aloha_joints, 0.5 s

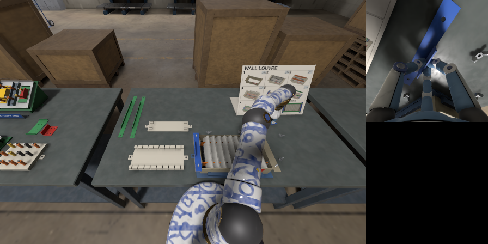R joints 17 74 -58 43 57 81 116, 590 -362 876, 1 0 -100, -98 -19 -1, 1, tips 0 -10 147, 5 4 146, -7 5 145. Torso joints 525. Base. Head 0 49. Camera 18 151 1546, 66 0 -75, 0 -100 0
[0.289, 1.300, -1.019, 0.756, 0.992, 1.411, 2.025, 0.01, 0.000, -0.010, 0.147, 0.005, 0.004, 0.146, -0.007, 0.005, 0.145, 0.525, 0.000, 0.000, 0.000, 0.002, 0.851]

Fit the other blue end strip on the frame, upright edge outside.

[0.299, 1.255, -1.025, 0.726, 0.967, 1.467, 2.043, 0.16, 0.000, 0.014, 0.132, -0.020, -0.012, 0.124, 0.018, -0.011, 0.125, 0.525, 0.000, 0.000, 0.000, 0.003, 0.850]
